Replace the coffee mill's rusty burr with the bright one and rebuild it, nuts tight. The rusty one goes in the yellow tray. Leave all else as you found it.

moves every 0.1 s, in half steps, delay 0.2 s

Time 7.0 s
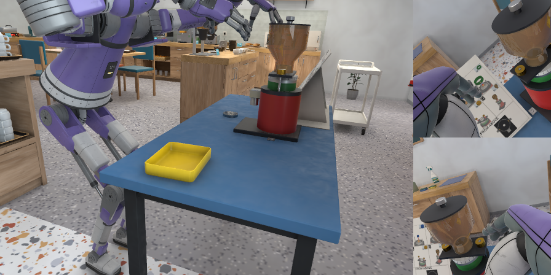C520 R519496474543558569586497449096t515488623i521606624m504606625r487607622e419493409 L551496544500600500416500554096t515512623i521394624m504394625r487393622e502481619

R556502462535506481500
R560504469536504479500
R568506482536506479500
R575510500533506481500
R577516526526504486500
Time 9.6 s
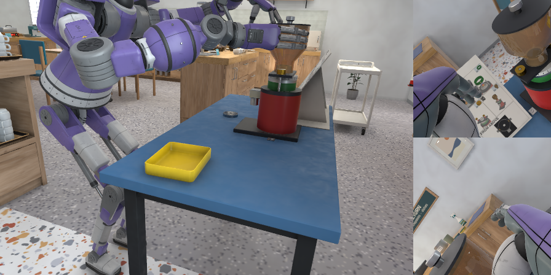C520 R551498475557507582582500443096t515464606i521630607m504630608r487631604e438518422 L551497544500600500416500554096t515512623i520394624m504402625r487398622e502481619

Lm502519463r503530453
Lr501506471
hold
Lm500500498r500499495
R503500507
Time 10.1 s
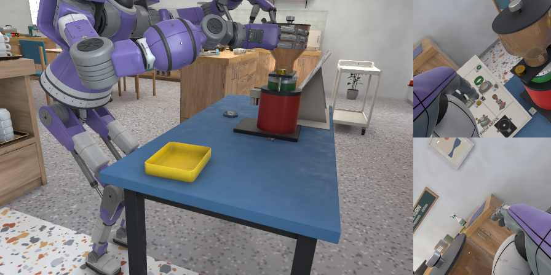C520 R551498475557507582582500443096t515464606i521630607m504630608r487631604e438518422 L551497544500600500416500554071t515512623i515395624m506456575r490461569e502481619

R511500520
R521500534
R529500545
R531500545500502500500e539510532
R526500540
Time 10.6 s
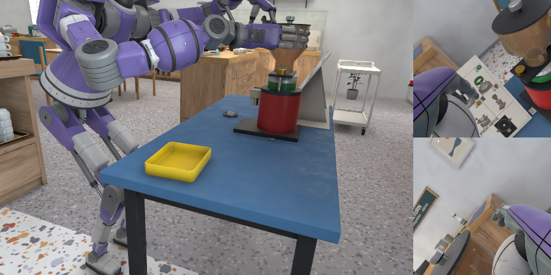C520 R554498479557507582582500443096t515464606i521630607m504630608r487631604e443520426 L551497544500600500416500554072t515512623i515395624m506456574r490460566e502481619

R521498532
R518498529
R513500520
hold
R502500500
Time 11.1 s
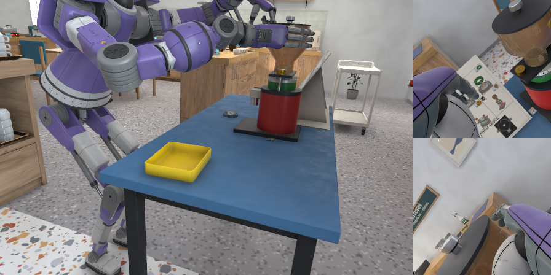C520 R560498489558507581582500442096t515464606i521630607m504630608r487631604e450521432 L551496544500600500416500554072t515512623i515395624m506456574r490460566e502481619

hold
hold
Rt500505506i500493506m500494505r500495505
Rt500511509i500488509m500489509r500489510
Rt500511509i500487510m500488510r500489510
Rt500510507i500487509m500488509r500488509
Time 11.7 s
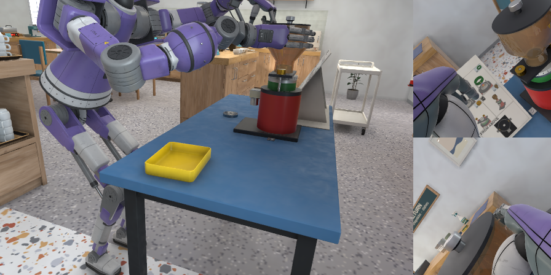C520 R561498489558507581582500442096t515466609i521627610m504627611r487628607e450521432 L551497544500600500416500554072t515512623i515395624m506456574r490460566e502481619

Rt500506504i500489508m500488508r500487508
Rt500501501i500497502m500487506r500486507
Rt500497497i499496501m500500499r500496502
Rt501509503i498489502m500500497r500498501
Rt502523508i498484503m500499498r500501499
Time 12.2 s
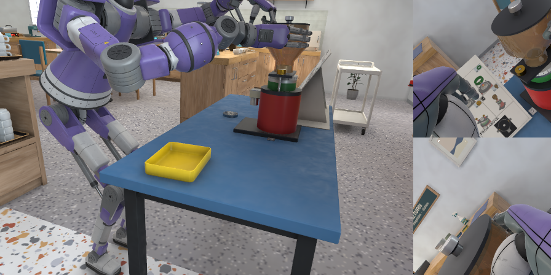C520 R561498489558507581581499442096t515476617i522615620m504609624r488610620e450521432 L551497544500600500416500554072t515512623i515395624m506456574r490460566e502481619

R499502504t501520507m500495500r500497501
Rt500519506i500482505m500490504r500494502
Rt499523505i500481506m500489504r500493502
Rt500526505i499479506m500488504r500493502
Rt500530505i499477506m500487503
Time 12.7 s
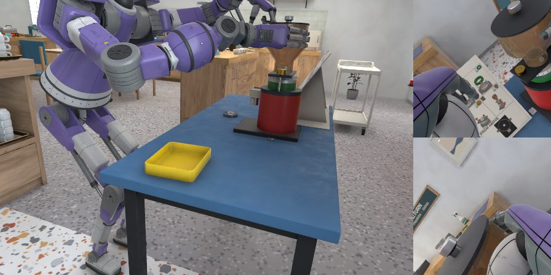C520 R561498489558507581582500442096t516482620i521608622m504609622r488610620e450521432 L551497544500600500416500554072t515512623i515395624m506456574r490460566e502481619

Rt499530505i499475506
hold
R500496502
R500490502t498529504i499474506r500493502
R500482502
R498468500
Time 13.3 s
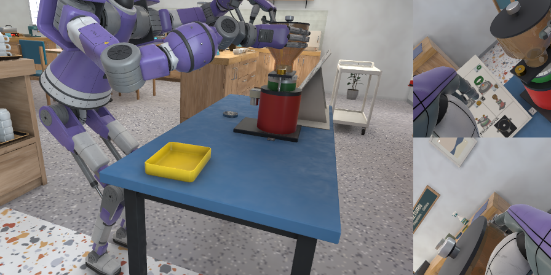C520 R561498489558507581582500442096t516482620i522610622m504609624r487609620e451521432 L551497544500600500416500554072t515512623i515395624m506456574r490460566e502481619

R498454500
R499440494t498527504i499472506r501491502
R500432488
R500442464500504500500
R501464431500510500500
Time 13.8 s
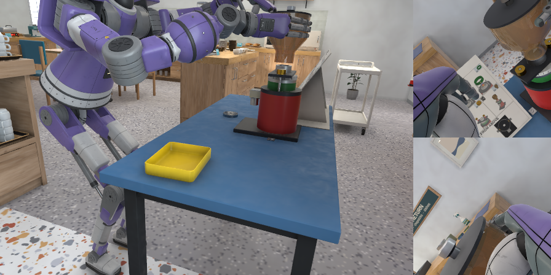C520 R561488489558507581582500442096t516483621i521610622m503609624r487609620e453513431 L551497544500600500416500554072t515512623i515395624m506456574r490460566e502481619

R501488403502514498500
R499504392502514498500t497527504
R499518391500514498500e459496467
R500532397500514498500e462504474
R499546403502516498500e465516480
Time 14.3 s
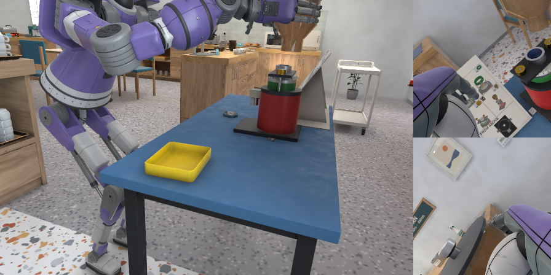C520 R561482468565506576576500435096t515482621i521610622m503609624r487609620e445509423 L551497544500600500416500554072t515512623i515395624m506456574r490460566e502481619

R500560411502516500500t496526504i500471506e469532489
R500570419502516498500e472540496
R501580429502516498500
R500590437500514498500
R499596441500514500500
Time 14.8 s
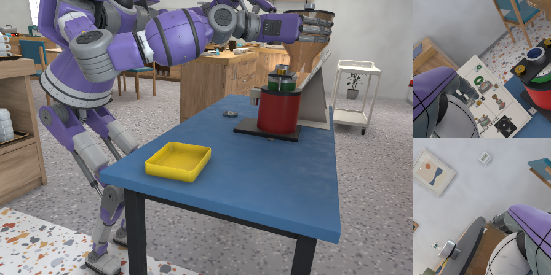C520 R561497444575504566566500425096t514482620i522609622m504609624r487609620e437517421 L551497544500600500416500554072t515512623i515395624m506456574r490460566e502481619

R498596445500514498500t499526504i499472506m501488502r501491503e487568528
R500594447502514498500e492572537
R500596449502514498500e496566540
R499594453502514500500t500525504r501489503e500552536
R500592464500510500500e502538529
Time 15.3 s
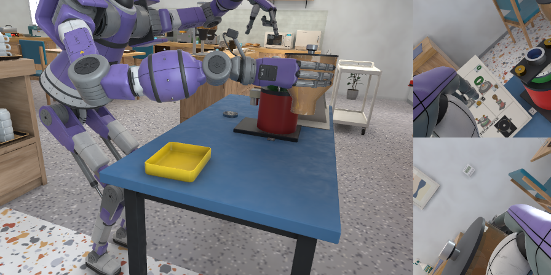C520 R561521429582503557557500418096t513482620i522609623m504609624r487609620e434533427 L551497544500600500416500554072t515512623i515395624m506456574r490460566e502481619

R500584476500506500500e505522521
R502570488500504500500
R501550496
R500530500t499524504i498471506m501489501r501488503
R500512500
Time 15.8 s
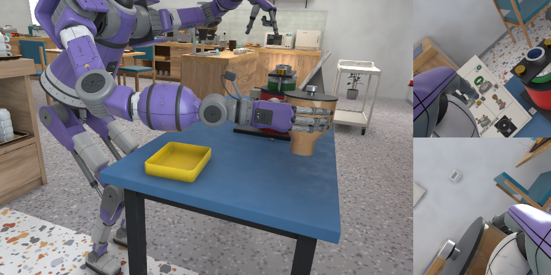C520 R561542422586503551551500414096t515482620i522609623m504608624r488609621e435538432 L551496544500600500416500554072t515512623i515395624m506456574r490460566e502481619

hold
hold
hold
R498504498504500499500
R497510495507500497500
R497514493507500497500
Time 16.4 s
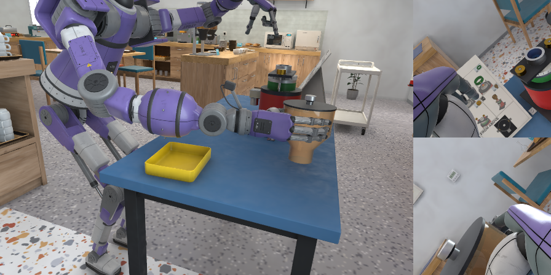C520 R561545422586503551551500414096t515481620i521609623m504608624r487608621e436538432 L551497544500600500416500554072t515512623i515395624m506456574r490460566e502481619

R497516493505500497500t497524504i499471506m501490501
R499514496
R498512498
R500506500
hold
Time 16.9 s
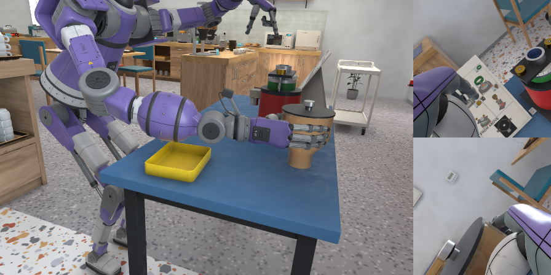C520 R561549420586499551551502414096t515481620i521609623m504608624r487608621e436536431 L551497544500600500416500554072t515512623i515395624m506456574r490460566e502481619

hold
Rt498518504i499477505m501493501r501491502 Lt500497501i500508502
Rt499506502i500493503m500498501r500497501 Lt500492501i500513501
Rt500499500i500501500m500501500r500501500 Lt500489501i500516501
Rt500499499i500501499m500501499r500502499 Lt500489501i500512500
Rt500499499i500500499m500502498r500502499 Lt500488500i500512500
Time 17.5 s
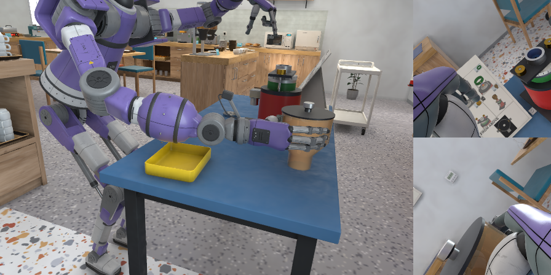C520 R561549420586499551551502414096t516480620i521611622m504608624r487608621e436536432 L551497544500600500416500554061t515507624i515405626m506456574r490460566e502481619

R498500500t500498498i500502498m500503498r500502498 Lt500488500i500513500
R487500494t500497497i500506496m500506497r500507496 Lt500489500i500512500
R474500484t499494495i500512490m500511493r500509494 Lt500489500i500511500
R458502473t501489490i500517486m500513490r501512492 Lt500489500i500505500
R447496465t498489491i500515487m500513490r500513490 Lt500490500i500504500
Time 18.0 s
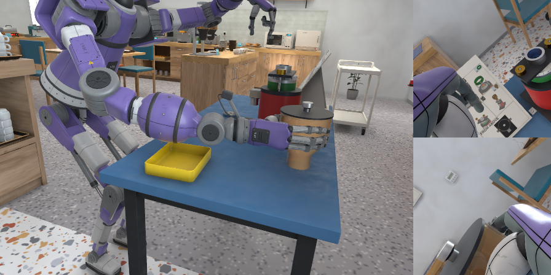C520 R559549420586499551551502414096t516475617i521612621m504613621r487614618e434537430 L551497544500600500416500554034t515490625i515424625m506456574r490460566e502481619

R439482464497502506500t500494494m500511492 Lt500499500i500501500
R440460466494502511500t499498497i500504497r500508493 Lt501491498i501514497m500500499r500500499
R459430479489502521500 Lt500499500i499501500m500501500r501500500
R478404488484504526500e477502494 Lt500493499i500505499m500501500r500500499
R487392494481504531500e500480486 Lt501479495i502517495m500500498r500500498
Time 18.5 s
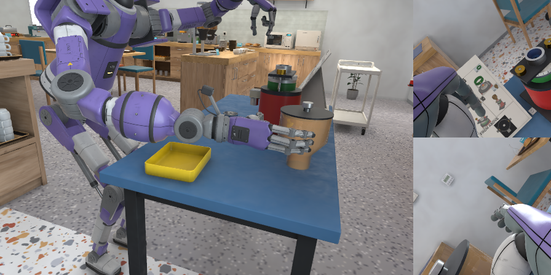C520 R545544411587505550550503413096t515464607i521630607m504630609r487629606e419538425 L551497544500600500416500554017t516478624i516435624m506456574r490460566e502481619

R490386496479506533500e515454472 Lt499499500i499497500m500499500r499500500
R497400508477502531500 Lr500500501
R501408518475498531500 Li498486503m500500502
R505428533475492529500
R508438542476488527500
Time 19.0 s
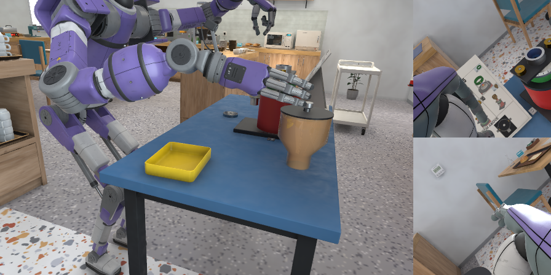C520 R543519411583537543546500411096t515464606i521630607m504631609r488631605e423528419 L551497544500600500416500554013t515473624i515433625m506456574r490460566e502481619

R512454552476482525500
R513466559476478523500
R516478567477476521500
R518486570477476521500
R521494572479474519500
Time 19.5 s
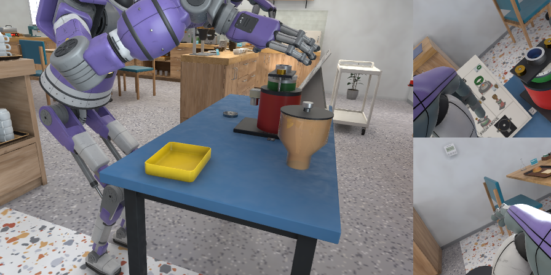C520 R545507423566562542559493419096t515464606i521630607m504631609r488631605e433515418 L551497544500600500416500554018t514476624i515431625m506456575r490460566e502481619

R521498574479472517500 L500500498
R521500574479472517500 L506504489498500502500
R519500574479474517500 L510508475496498501500
R521498576477474517500 L520516450493496503500
R521500576477474517500 L529524428491496505500
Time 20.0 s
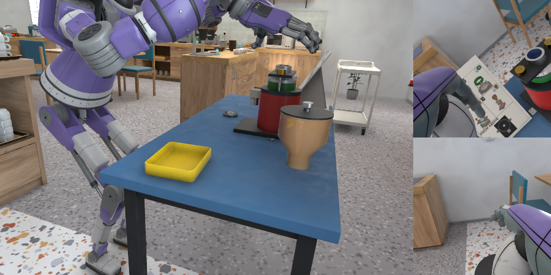C520 R549506442544580542577490437096t515464606i521630607m504631609r488631605e446507423 L552497543499600499416500554018t514476624i515431625m506456575r490460566e503481617

R521498576479474517500 L536530412489496506500
R520500578479474519500 L539532405489494506500
R521500576479474519500 L539530405487494506500
R519502574479474517500 L537532405487494506500e529504428
R519510572479476515500 L536534411487494506500
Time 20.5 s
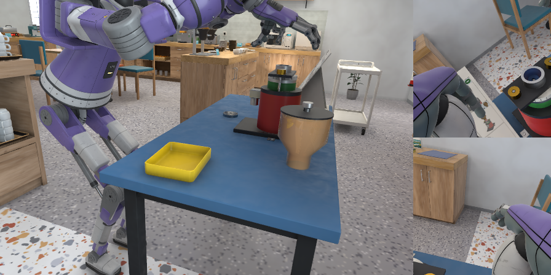C520 R553507461521592532591494458096t515464606i521630607m504631609r488631605e459498434 L560503523494599491414499551018t514476624i515430625m506456575r490460566e512483601

R516522565479480515500 L533534420489496504500
R510530542486486510500e523502536 L522534447491496503500
R503530519 L510528473
R501520504 L503516492
R500508500 L500504498
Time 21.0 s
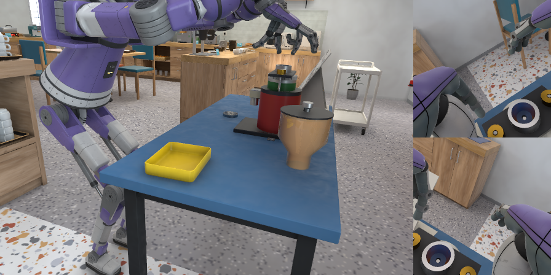C520 R557512476505598520597500475096t515464606i521630607m504631609r488631605e467495445 L567512503489598482412499547018t514476624i515430625m506456575r490460566e516485587

hold
hold
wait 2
Ri499498501m500499500
Rt501505505i498493506m500482506r500491505
Rt503512510i496485512m500441501r499458510
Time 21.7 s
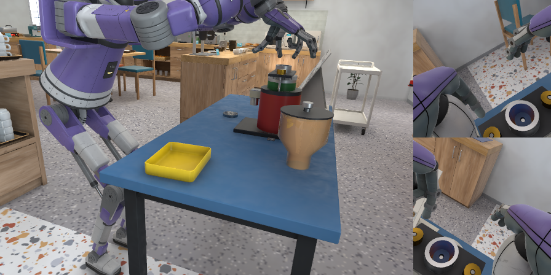C520 R557513476505598520597500475096t515464606i521630607m504630609r488631605e467496444 L567513503490598482412500547018t514476624i515430625m506456575r490460566e516486587

Rt502519514i495480514m502421478r501420489
Rt500519512i496482511m503435462r502422465
Rt501513508i498488506r502452456
Rm501492484r501485471
Rt499503501m500498494r501497487
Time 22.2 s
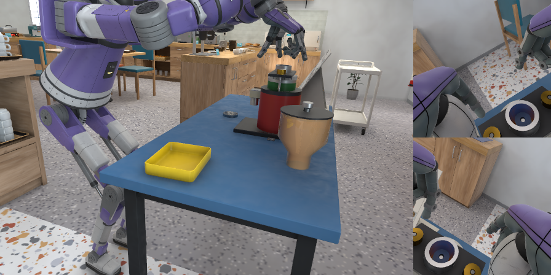C520 R557513476505598520597500475076t516485622i516608623m506546581r489543581e467496444 L567513503490598482412500547018t514476624i515430625m506456575r490460566e516486587

Rt498501500m500499497r500500494
hold
hold
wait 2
R502508500t500511502i500489502 L500508500
R502516500t500516502i500484502 L500516500
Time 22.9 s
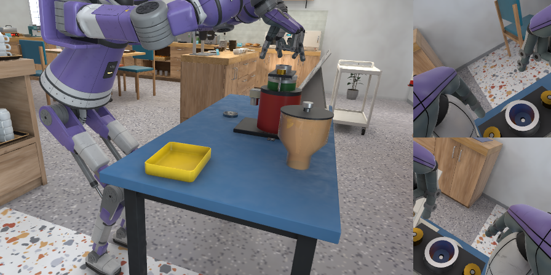C520 R557513476505598520597500475071t515488623i516606624m506543575r490541566e467496444 L567513503490598482412500547018t514476624i515430625m506456575r490460566e516486587

R502522500t500516501i500484501 L500522500
R500522500t499511500i499488500 L500522500
R500522500t499510500i499489500 L500524500
R500522500t500513500i500488500 L500522500
R502522500t500513500i500489500 L502522500
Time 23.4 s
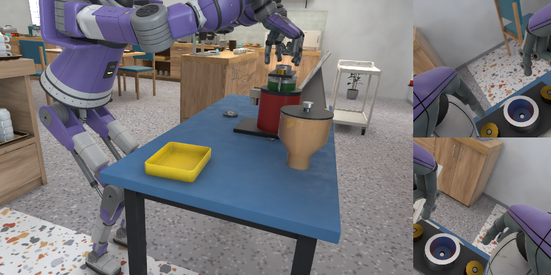C520 R557518476505598520597500475044t515506625i515586625m506543575r490541566e466499444 L567517503490598482412500547018t514476624i515430625m506456575r490460566e516488588

R502520500t500510500i500489500 L502518500
Rt500508500i500495500
R500504500t500502500i500496500 L500504500
Rt500503500
R496500497t501506498i501491498m500500499r500500499 L496500497
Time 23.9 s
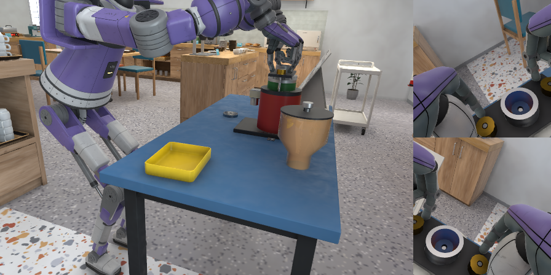C520 R557522476505598520597500475021t515522625i515572626m506543574r490541566e466501444 L568522503490598482412500547018t514476624i515430625m506456575r490460566e516490589

R476500486t500502500i500499500m500501500 L473500492
R459500477m500501500 L453500489
R472500496m500500501 L475500502
R500500526t500499500 L506500523e495494517
R512500551i500496499 L523500544i500504500
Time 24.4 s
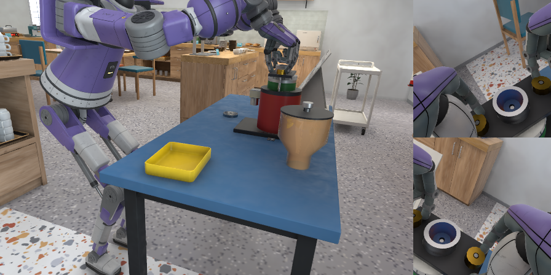C520 R552522473506598520597499475019t515524625i515573626m506544574r490541566e462502439 L562522501490598482412500547019t514476624i515427626m506457574r490460566e515490590

R513500559 L528500553
R537500536i502490499m500500499 L546502527i499510499
R562500502i502488499 L561500485i500511498
R543500468500498500500i501497500 L535500457i500502499
R507502457i500501500 L497502457i500499500
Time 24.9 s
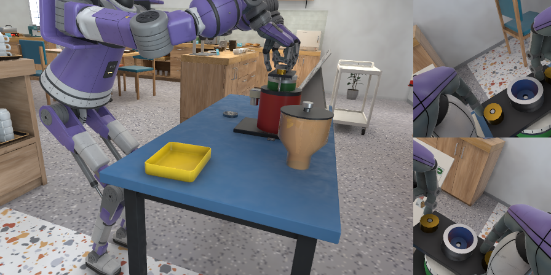C520 R558521482505598520597500475018t515524624i515570625m506543574r490541566e468499448 L570522508490598481412500547017t514476624i515431626m506457574r490460566e515490589

R489498452e488512476 L478498456t501500500i500497500
R490498450t494502499e486508475 L475500452t507499501i500498501
R463500464t491505499e474516460 L455500475t511496501e499494508
R438500494t492510498 L437502512t511490500e490494553
R455502529t498505499r500500501 L464500539t503495500
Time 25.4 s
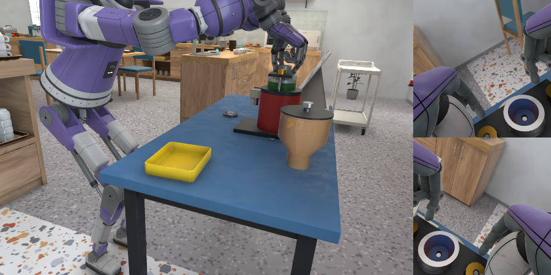C520 R560522472505598520597500476024t518517625i515570625m506544574r490541566e465500443 L569522498490598482412500547024t511483625i515430625m506457574r490460566e516489584

R495498546t501501500 L505498543t499499500
R512502551t502499501 L523502544
R513502559 L528502551t498501500
R537502538i502492500 L546502527i499507499
R562498504i502490499 L561498485i499510498
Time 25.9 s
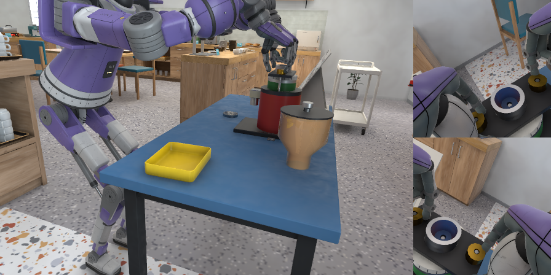C520 R554522477506598520597500475022t514524624i513578626m506544574r490541566e465502443 L565522505490598482412500548021t516476625i516422627m506457574r490460566e515490594

R546500467i500497500 L535500457i499503499
R507502455i499500500 L497502455
R489498452i499501500 L478498458i500499501
R490498450t494502499 L475500452i500499500e504494472
R465500464t491506499 L455502475t510495500e498492510
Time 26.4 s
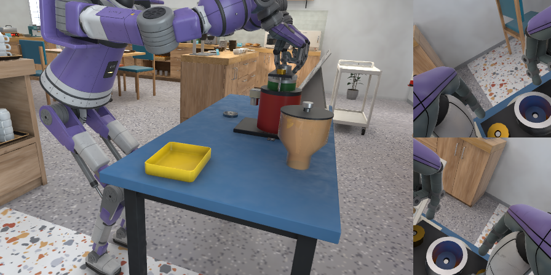C520 R561522477505598520597500476020t521521625i515569625m506544574r490541566e468499446 L572522503490598482412499547020t508479624i515431625m506457574r490460566e516490585

R436502492t491511498 L438504511t510490499e493496547
R453500529t497505499 L463500541t503496499
R493498545t501500500 L503496545t499500500
R512500551t503499500 L523500544
R513502557i501496500 L528502551
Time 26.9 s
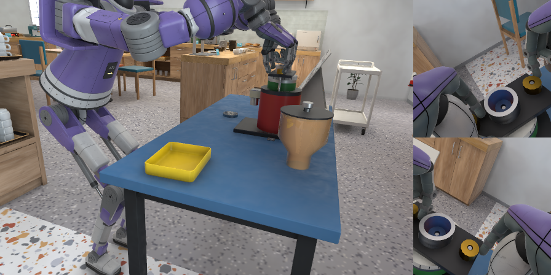C520 R552522473506598520597499475017t512525624i514572625m506544574r490541566e463502439 L562522502490598482412500548017t517475624i516428626m506457574r490460566e515490591

R537500538t501499500i502492499 L546500529i499507499
R562498504i502490499 L561498485i500510499
R543500468i500497500 L535500457i500503500
R505504456i500500501 L495504455i500501500e505492470
R489500452 L478498456i500499500
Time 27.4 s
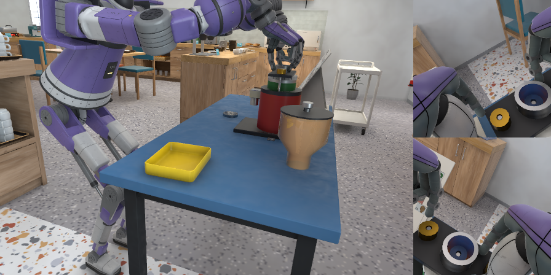C520 R562522480505598520597500476017t515524624i515569625m506543574r490541566e469498449 L573522506490598481412500547018t515477624i515431625m506457574r490460566e516490587

R490500448t494502500i500501500 L475500452t506498500
R465502464t492505499e474520461 L455502475t510494500
R438502494t492510499 L439504513t509490499
R453500529t498505500 L463500541t503496500
R491496543t501501500 L503498545t499500500
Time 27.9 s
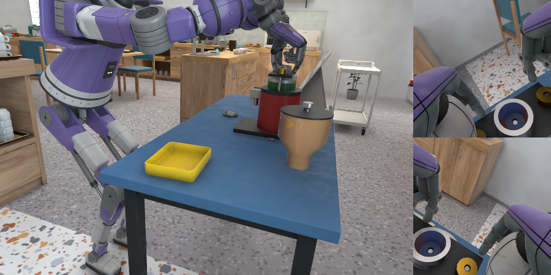C520 R556522471505598520597500476020t514522624i515570626m506544574r490541566e463502440 L565522498490598482412500547019t516477624i515430625m506457574r490460566e516489587

R510502550t502499500 L523500544
R511502556i502495499 L528502551t498501500
R537500536i502491499 L546502527i499508499
R562498502i502489499 L559498485i499509499e512494449
R543500468i500497500 L535500457i500502500e513488445
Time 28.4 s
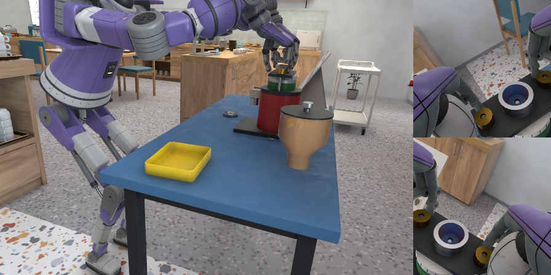C520 R555522481505598520597500476020t514524624i515574626m506544574r490541566e467501445 L567522508490598482412500547019t516476624i515427626m506457574r490460566e515490593

R505504456i499501500 L497502455
R489498452i499502500 L478498456i500499500
R490498448 L475500452
R465500464t492506499 L455502475t510495500
R436502494t492511498 L439504513t510490500
